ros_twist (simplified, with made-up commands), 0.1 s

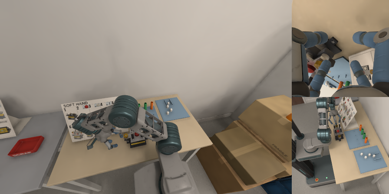R 362 301 88, 2 -44 -90, 100 4 0, 70, tips 0 -44 157, 44 0 157, 0 44 157, -42 0 157. Base. Camera 23 149 748, 74 -13 -67, -17 -99 0

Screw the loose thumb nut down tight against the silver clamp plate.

twist: {linear: {x: 0.073, y: -0.065, z: -0.002}, angular: {x: 0.00, y: 0.00, z: 0.00}}
gripper: {position: 0.070}
thumb: {thumb_x: 0.000, thumb_y: 0.000, thumb_z: 0.000}
index: {index_x: 0.000, index_y: 0.000, index_z: 0.000}
middle: {middle_x: 0.000, middle_y: 0.000, middle_z: 0.000}
ring: {ring_x: -0.011, ring_y: 0.000, ring_z: 0.001}
cmd_vel: {linear: {x: 0.000, y: 0.000}, angular: {z: 0.00}}
